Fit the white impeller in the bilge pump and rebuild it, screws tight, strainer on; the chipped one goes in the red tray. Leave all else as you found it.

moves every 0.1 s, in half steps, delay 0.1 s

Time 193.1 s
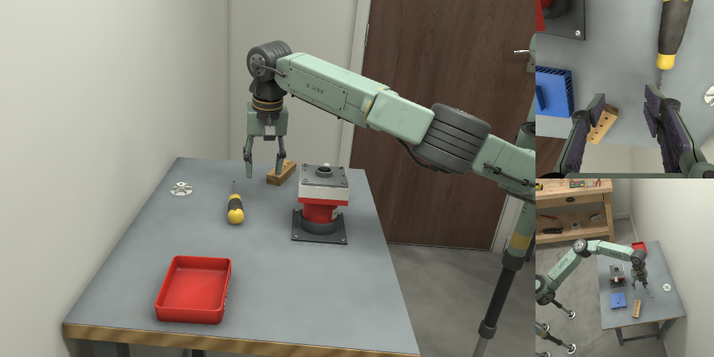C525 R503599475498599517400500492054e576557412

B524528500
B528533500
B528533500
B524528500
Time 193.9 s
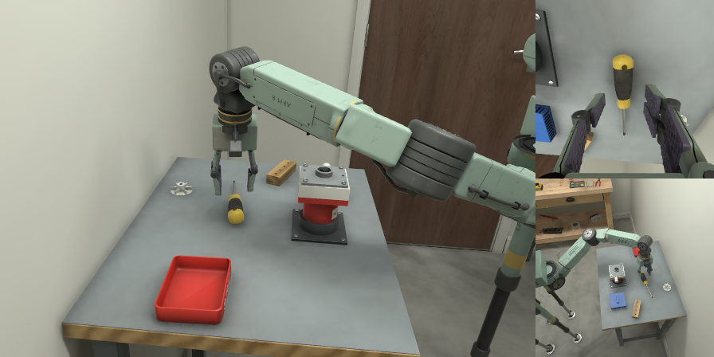C525 R488600454499599517400500493054e561558392

hold
hold
hold
R500502500
R500518498500498500500
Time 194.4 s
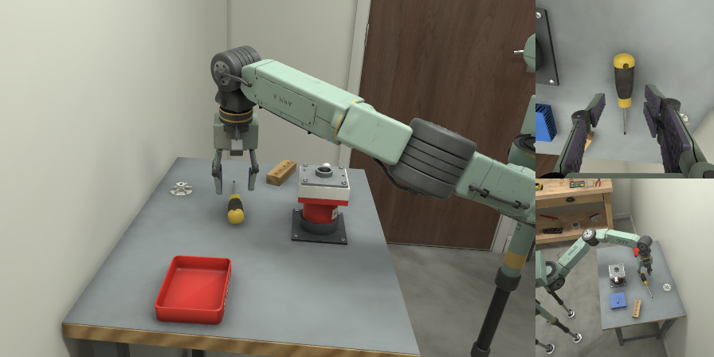C525 R489599454499599517400500493054e562558393

R502534496500496500500
R502546496
R500550498
R500546500
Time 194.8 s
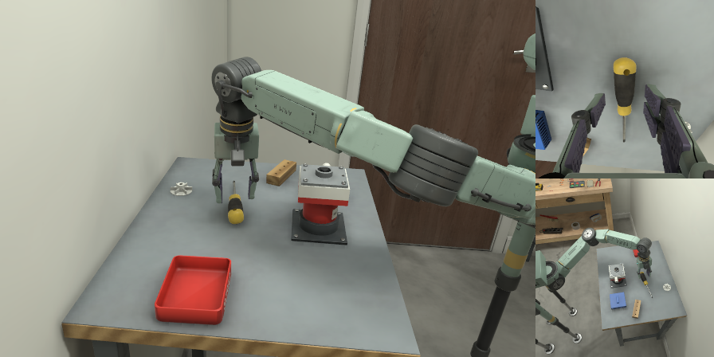C525 R489606454498599517400500491054e562560390

R500536500
R500520498
R500506498
hold
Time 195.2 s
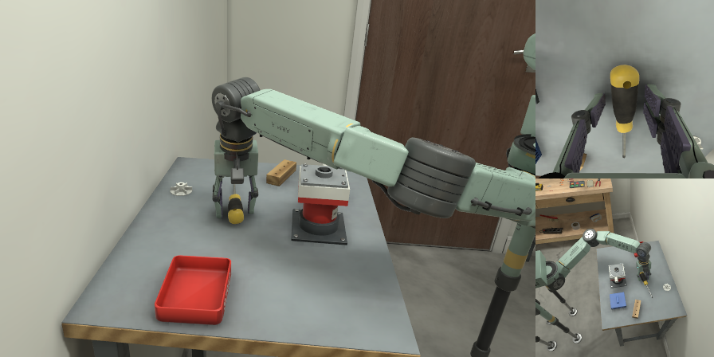C525 R489613454498599517400500491054e561563389

hold
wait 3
R500500500500500500460
R500500500500500500460
R500500500500500500460
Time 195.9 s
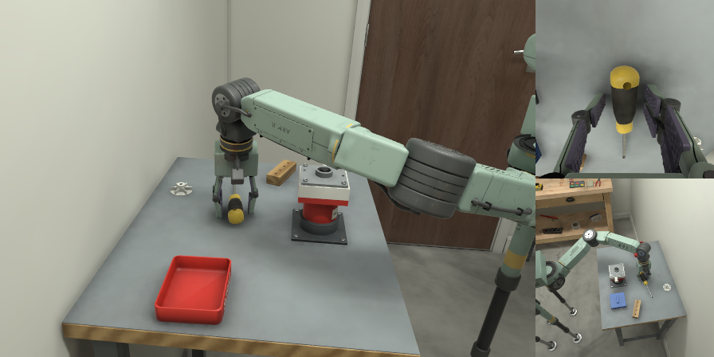C525 R489613454498599517400500491053e561563389

R500500500500500500460
R500500500500500500460
R500500500500500500465
hold
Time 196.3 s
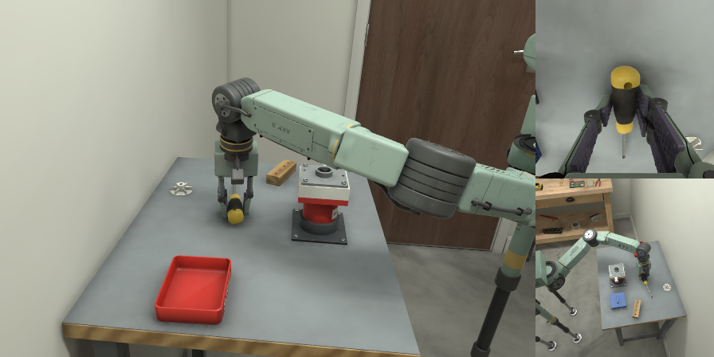C525 R489613454498599517400500491033e561563389

hold
hold
hold
hold
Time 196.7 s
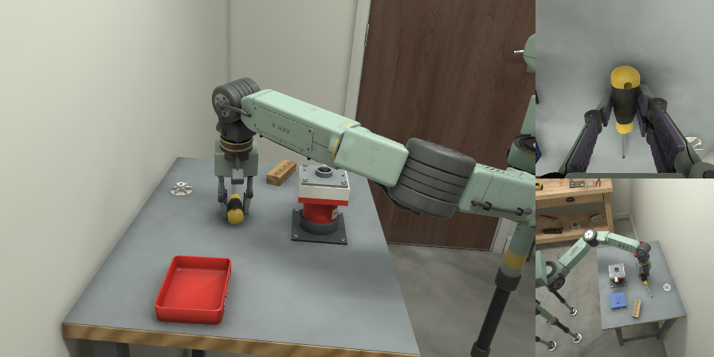C525 R489613454498599517400500491032e561563389

hold
R500478500
R500454502
R502428508504508500500
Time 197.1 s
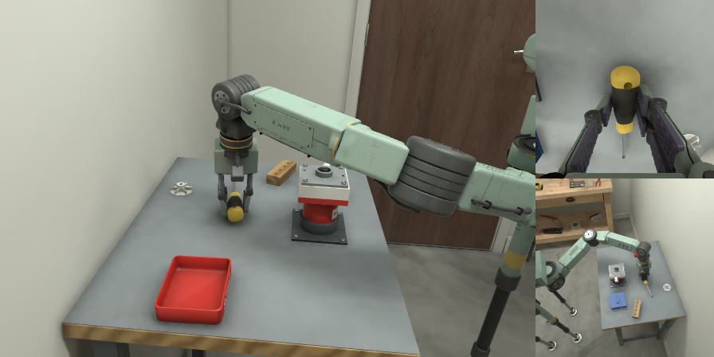C525 R489609454498599517400500491032e562561390

R502416516508520502500
R506436530514540508500
R509464546518558512500
R511478550522564514500
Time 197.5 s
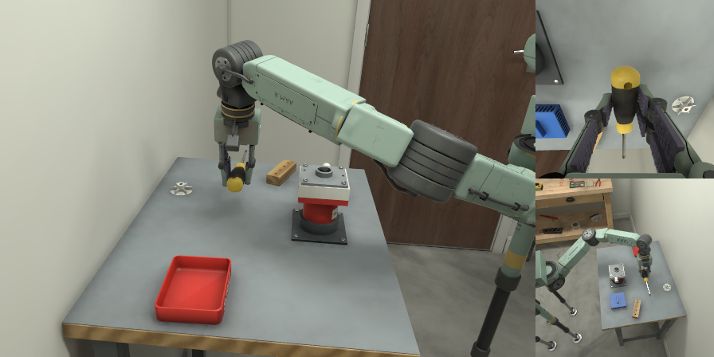C525 R490595460499597526402494519032e561559392

R511478550524564516500
R513474548524566520500
R513472548524566522500
R513470546526564524500
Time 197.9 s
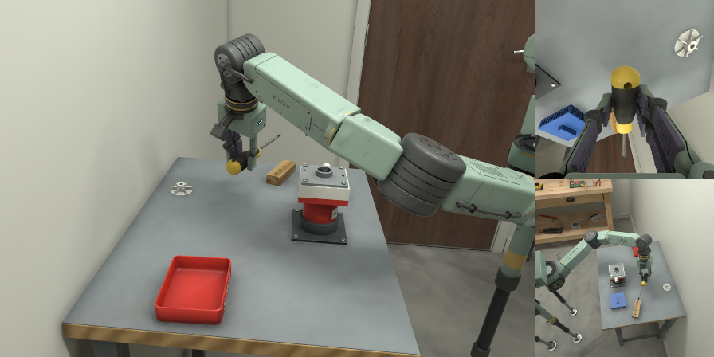C525 R493590470502591541424475560032e558565393

R513468542528562528500
R513466538528560530500
R515466536526560530500
R515464534527558532500
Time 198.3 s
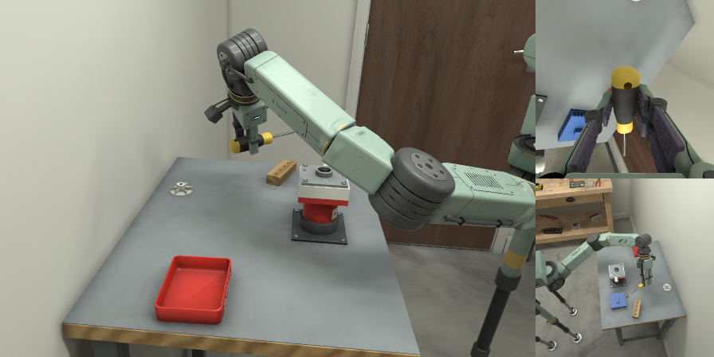C525 R496583479506582557465449578032e556571393

R515462532529556536500
R516460528529554538500
R516458528529554540500
R516458524529552540500
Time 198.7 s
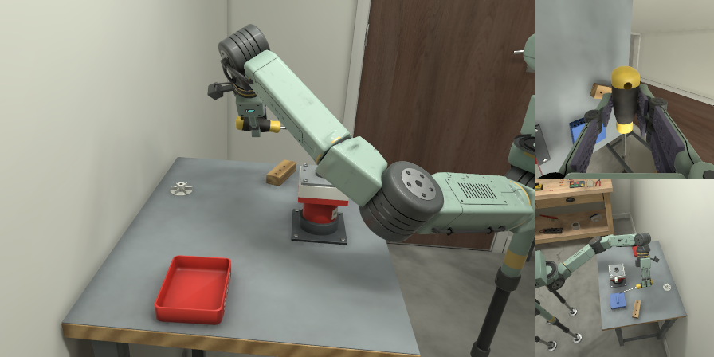C525 R499574485510571570513430570032e554577395

R516458520531550542500
R514456516533546545500e490536512
R516454516533544547500e488536518
R516454512533542549500e492532514
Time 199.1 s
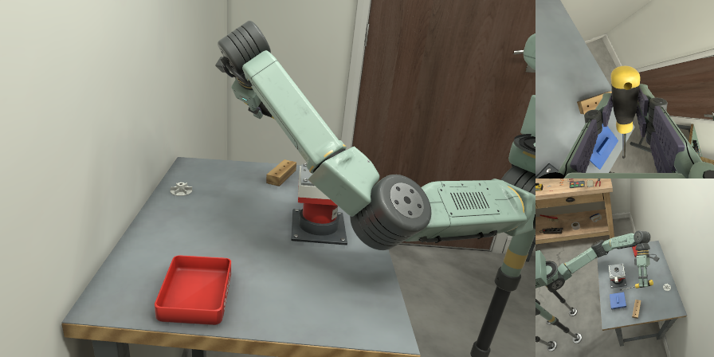C525 R502566489515559579553428544032e552582397

R514454508535540551500
R514454506535536551500
R512454502535534551500
R512452498537532553500
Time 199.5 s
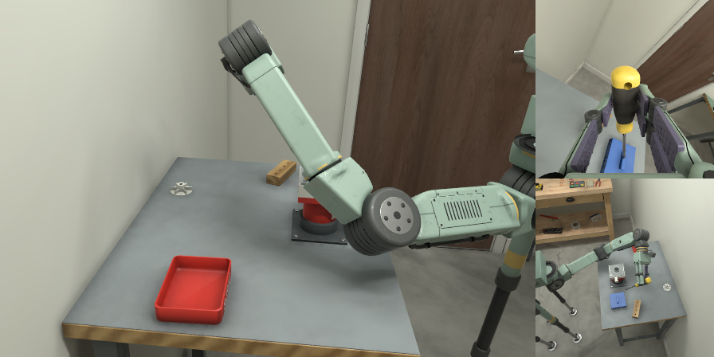C525 R505556491519544588585448508032e550589400

R512452496537530555500
R512458494535524551500
R510464494529520542500
R506474494522514530500
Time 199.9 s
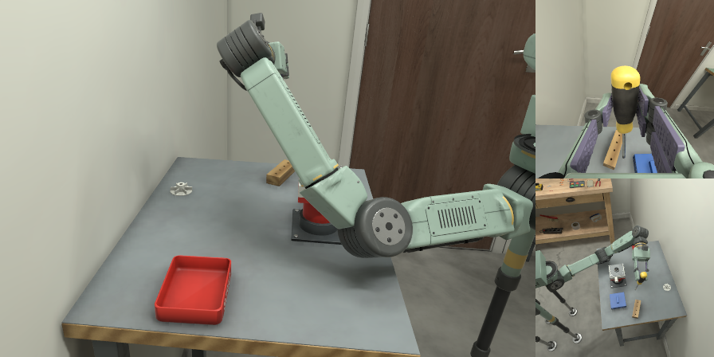C525 R508546489524527593597489479032e549594404

R504482496516508520500
R502490498508504510500
R502496500502502504500
hold
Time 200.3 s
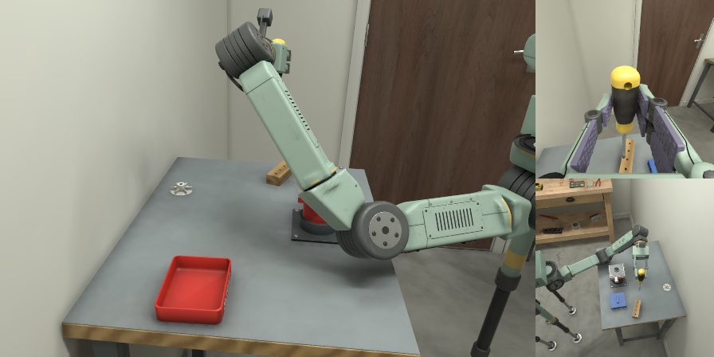C525 R508543489525523594597500474032e549595405

R500500500
hold
B497504500
B492511500
B485519500
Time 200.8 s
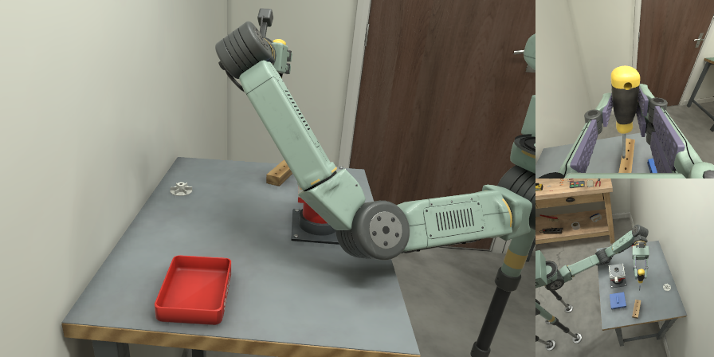C525 R510544487525523594597500474032e550595403

B480526500
B477531500
B474535500
B471538500
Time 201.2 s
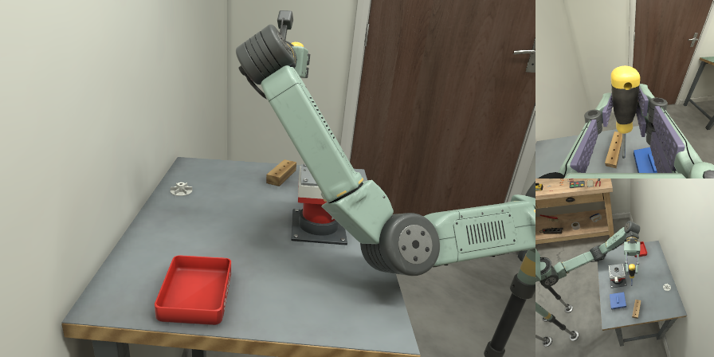C525 R519543477525523594597500474032e557595395

B470540499
B471539499
B473537500
B476532500
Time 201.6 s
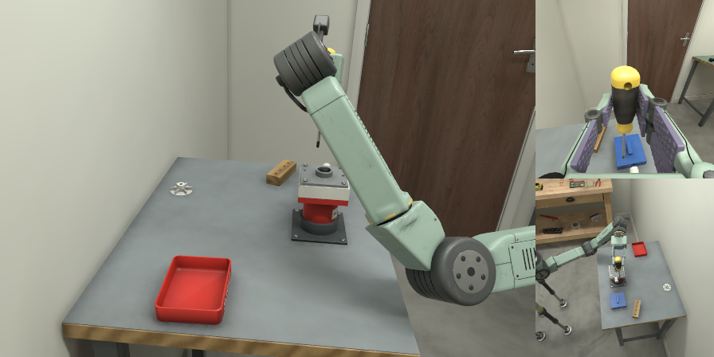C525 R533543462525523594597500474032e572595379

B480527500
B484521500
B490513500
B496506500
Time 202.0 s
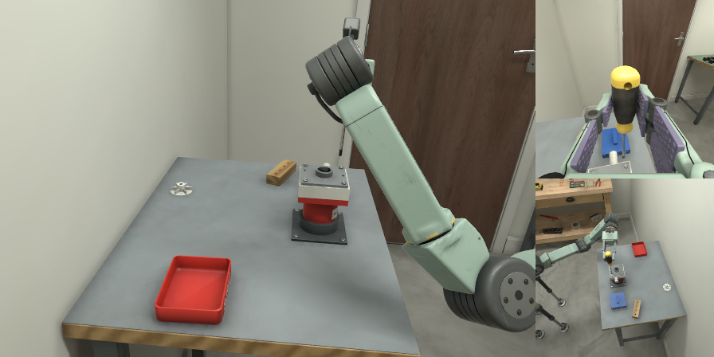C525 R542543451525523594597500474032e582595368

hold
hold
hold
hold
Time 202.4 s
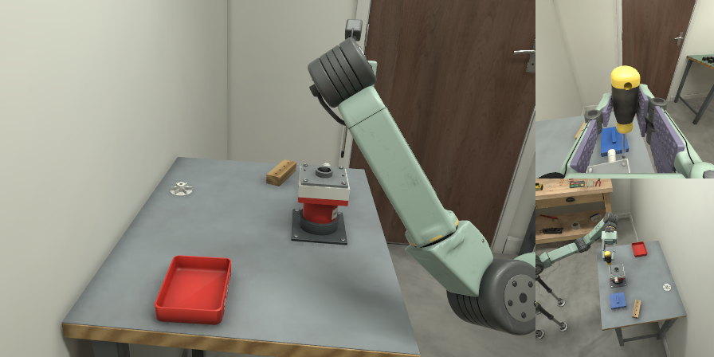C525 R543543451525523594597500474032e583595367

hold
R498506498
R498514496
R498518496
R500518498
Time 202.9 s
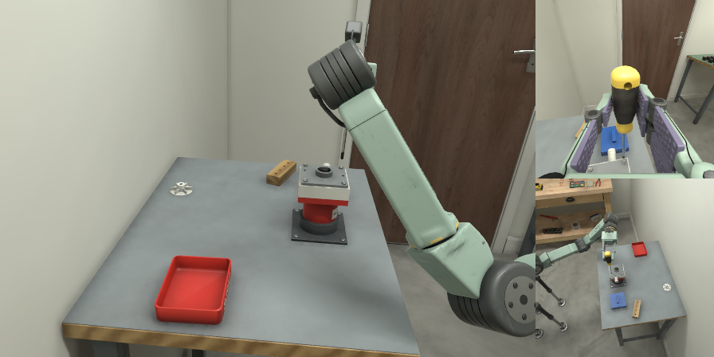C525 R542545451525523594597500474032e583596366

R500516500
R500512500
R500512500
R500512500500498500500
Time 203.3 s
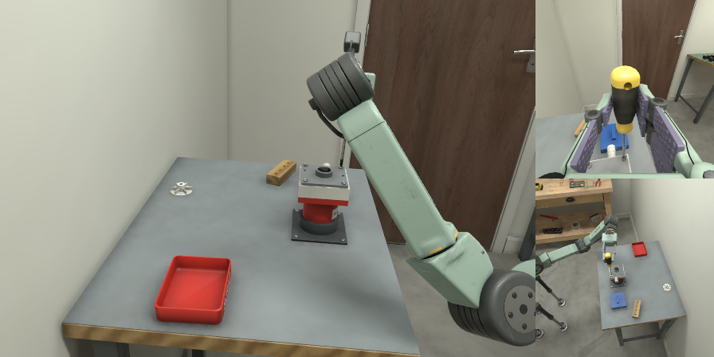C525 R542548450525523594597500474032e583600366

R500508500500490498500
R500508502498480498500
R502508502498466498500
R502508502496454498500
